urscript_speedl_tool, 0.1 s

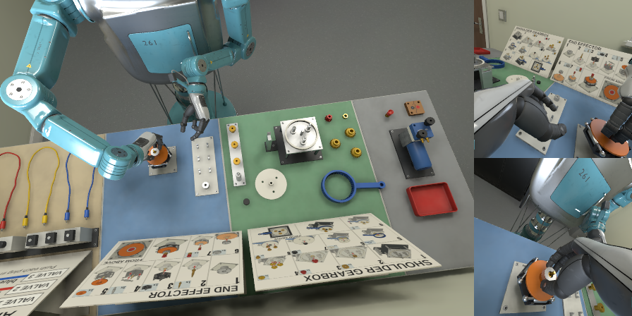R -323 818 312, 0 100 0, 35 0 94, 24, tips 15 28 124, 24 67 125, 6 67 125. L -208 813 379, -54 57 -61, -75 0 66, 18, tips 15 -24 124, 15 -71 126, 6 -44 74. Base. Camera 1734, -5 94 33, 100 5 0

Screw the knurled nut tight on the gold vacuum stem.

speedl(in_tool([0.004, 0.003, 0.002, -0.01, 0.01, 1.63]), a=5) # right
rq_move(234) # right
set_thumb([-0.003, -0.013, 0.007]) # right
set_index([0.000, 0.000, 0.000]) # right
set_middle([0.000, 0.000, 0.000]) # right
speedl(in_tool([0.000, 0.000, 0.000, 0.00, 0.00, 0.00]), a=5) # left
rq_move(206) # left
set_thumb([0.000, 0.000, 0.000]) # left
set_index([0.000, 0.000, 0.000]) # left
set_middle([0.000, 0.000, 0.000]) # left
set_base([0.000, 0.000, 0.00])
